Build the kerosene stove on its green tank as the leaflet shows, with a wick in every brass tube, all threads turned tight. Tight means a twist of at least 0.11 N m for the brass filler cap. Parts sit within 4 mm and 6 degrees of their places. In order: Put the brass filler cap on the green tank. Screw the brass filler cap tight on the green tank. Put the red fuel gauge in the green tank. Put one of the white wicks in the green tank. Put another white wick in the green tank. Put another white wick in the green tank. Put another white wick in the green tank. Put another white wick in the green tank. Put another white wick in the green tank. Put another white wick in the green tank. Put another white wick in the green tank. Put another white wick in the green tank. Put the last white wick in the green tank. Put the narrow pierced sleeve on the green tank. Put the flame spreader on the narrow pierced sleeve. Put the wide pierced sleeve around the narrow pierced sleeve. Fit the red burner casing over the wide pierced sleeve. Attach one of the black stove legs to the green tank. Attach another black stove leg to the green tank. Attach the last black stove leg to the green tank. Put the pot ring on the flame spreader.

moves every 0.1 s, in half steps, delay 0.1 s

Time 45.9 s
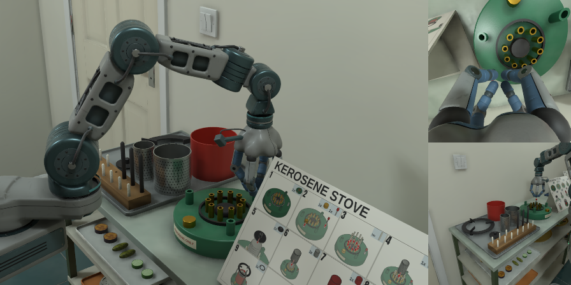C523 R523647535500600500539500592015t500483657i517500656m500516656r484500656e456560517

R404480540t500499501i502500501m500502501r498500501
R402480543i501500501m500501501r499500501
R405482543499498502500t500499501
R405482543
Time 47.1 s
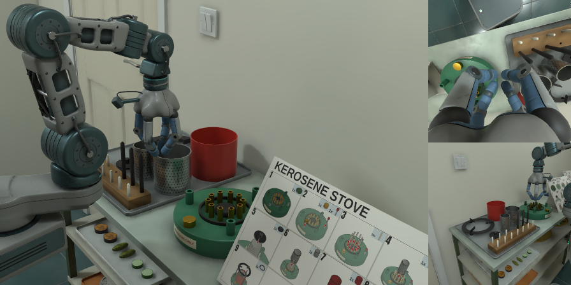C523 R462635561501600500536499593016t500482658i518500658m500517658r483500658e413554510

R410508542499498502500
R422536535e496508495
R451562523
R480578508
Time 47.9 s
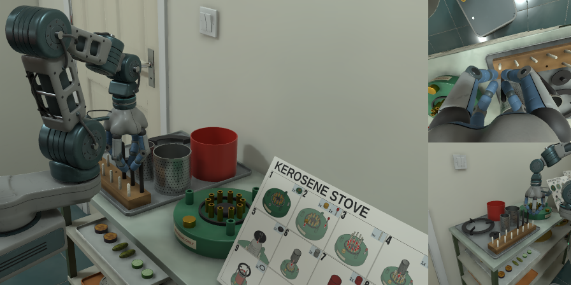C523 R446653569500600499535500594016t500483658i518500658m500517658r483500658e416554513

hold
hold
R500500500
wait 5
R500516500e518494505
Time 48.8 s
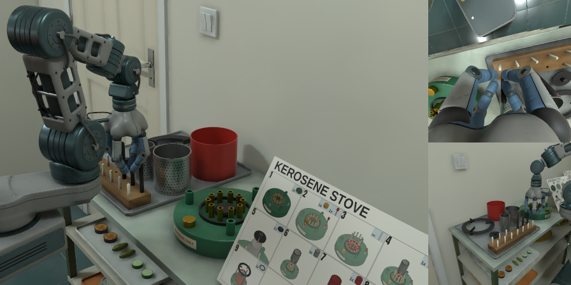C523 R445653569500600500535500594016t500483658i518500658m500517658r483500658e416554513

R500536500e536490511
R500548500e542490520
R500550500e537494527
R500544500e528496526
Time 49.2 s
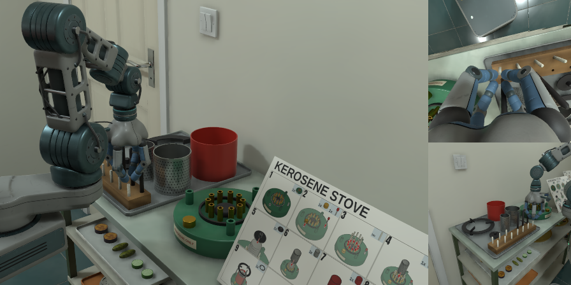C523 R445661569500600499535501594016t500483658i518500658m500517658r483500658e422552515

R500534500e517500521
R498518499e510500511
hold
hold
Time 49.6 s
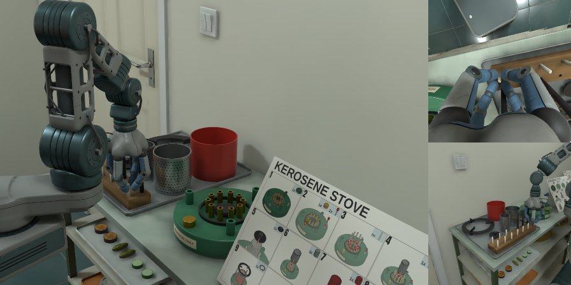C523 R445667569500600500535500594016t500483658i518500658m500517658r483500658e426552520

hold
Rt500505500i495500500m500495500r505500500
hold
Rt500506500i495500500m500495500r506500500
Rt500506500i495500500m500494500r506500500
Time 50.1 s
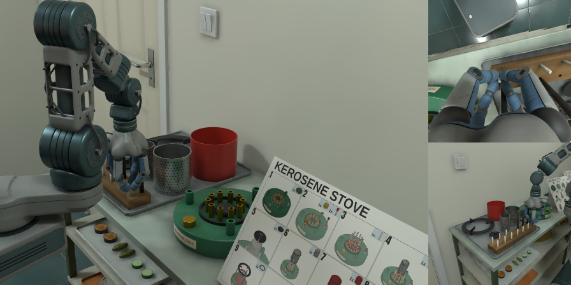C523 R445667569500600500535500594010t500486658i515500658m500515658r486500658e426552520

Rt500506500i495500500m500494500r506500500
Rt500502499i498500499m500498499r502500499
Rt500505496i492500495m500492495r508500495
Rt500509494i487500492m500486491r513500491
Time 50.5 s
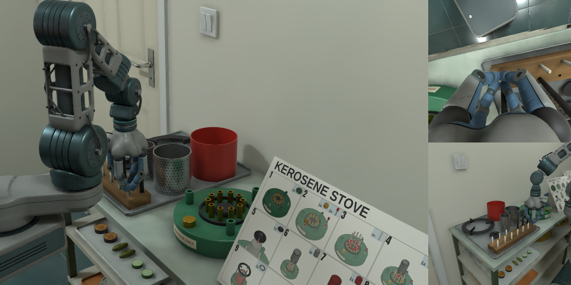C523 R445667569500600500535500594005t500489659i512500659m500512659r488500659e426552520

Rt500511494i484500491m500483490r516500490
hold
hold
R502476501
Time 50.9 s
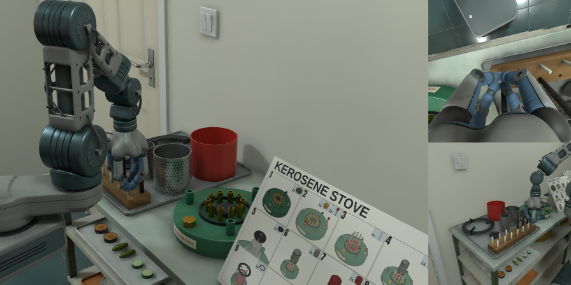C523 R445667569500600500535500594003t500490657i511500657m500511658r490500657e426552520

R502450501r515500492e492500457
R500424500e495500442
R502408497e492502440
R512400493
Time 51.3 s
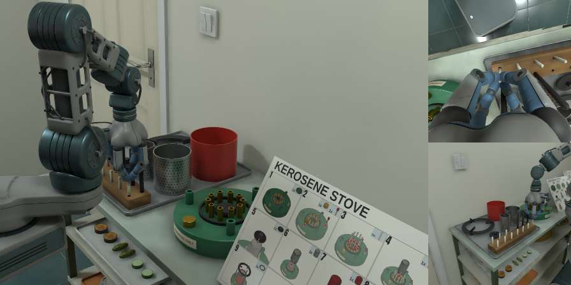C523 R445655569500600500535500594003t500490657i511500657m500511658r489500657e424552509

R524402485
R549418470
R570440455
R583466447
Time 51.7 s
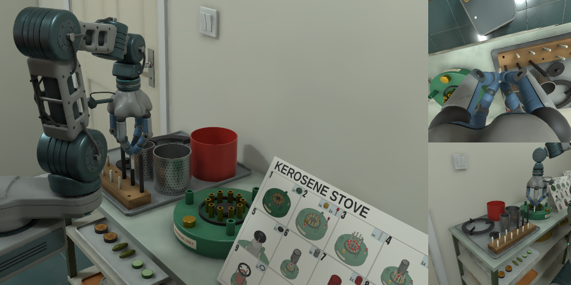C523 R451637565500600500535500594003t500490657i511500657m500511658r490500657e422553502

R589486444500500500500
R596498445
R598504449
R600506458
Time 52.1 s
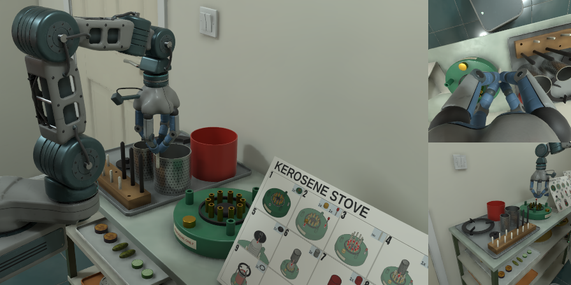C523 R470633554500600500535500594003t500490657i511500657m500511658r490500657e423552501

R602504464
R604504470
R606504474
R609504480
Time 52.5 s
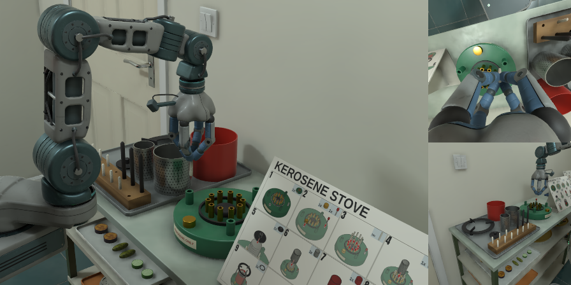C523 R491633545499600500535500594003t500490657i511500657m500511658r490500657e433552506

R608506485
R599514488
R586524489
R554536495
